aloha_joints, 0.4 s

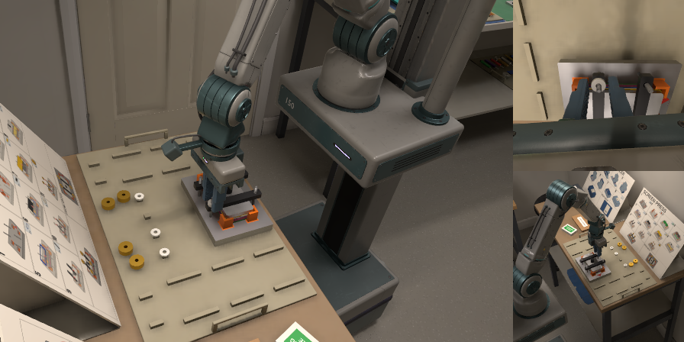R joints -11 34 8 113 -8 32 25, 503 138 73, 0 0 -100, -1 -100 0, 24. Torso joints 549. Base. Camera 878 689 746, -49 -57 -66, -83 54 14
[-0.194, 0.600, 0.133, 1.981, -0.135, 0.567, 0.429, 0.22, 0.549, 0.000, 0.000, 0.000]

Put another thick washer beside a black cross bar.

[-0.188, 0.577, 0.138, 1.979, -0.130, 0.592, 0.423, 0.28, 0.549, 0.000, 0.000, 0.000]
